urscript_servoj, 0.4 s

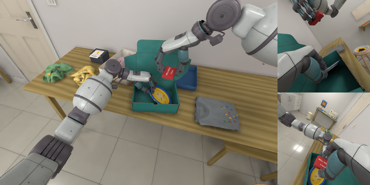R joints 101 61 -69 116 93 -65 -8, 644 -171 1099, 1 -1 -100, 48 88 0, 40, tips 21 26 153, 30 86 154, 6 86 154. L joints 65 12 -35 76 90 -73 -64, 743 -122 887, -2 -48 -88, 6 87 -48, 0, tips 22 -45 152, 30 -64 154, 6 -64 154. Torso joints 473. Base. Head -5 46. Camera 200 -7 1435, 70 -6 -72, -8 -100 0
servoj([1.7700, 1.0566, -1.2067, 2.0228, 1.6276, -1.1335, -0.1420]) # right
rq_move(169) # right
set_thumb([0.021, 0.026, 0.153]) # right
set_index([0.030, 0.086, 0.154]) # right
set_middle([0.006, 0.086, 0.154]) # right
servoj([1.1310, 0.2095, -0.6098, 1.3313, 1.5635, -1.2681, -1.1243]) # left
rq_move(255) # left
set_thumb([0.022, -0.045, 0.152]) # left
set_index([0.030, -0.064, 0.154]) # left
set_middle([0.006, -0.064, 0.154]) # left
set_torso([0.473])
set_base([0.000, 0.000, 0.0000])
set_head([-0.0820, 0.7983])

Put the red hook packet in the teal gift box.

rq_move(200) # right
set_thumb([0.022, 0.035, 0.152]) # right
set_index([0.030, 0.080, 0.153]) # right
set_middle([0.006, 0.083, 0.153]) # right
servoj([1.1229, 0.2191, -0.6190, 1.3143, 1.5487, -1.2723, -1.1470]) # left
set_thumb([0.022, -0.053, 0.150]) # left
set_index([0.030, -0.060, 0.152]) # left
set_middle([0.006, -0.062, 0.153]) # left
set_head([-0.0793, 0.7990])
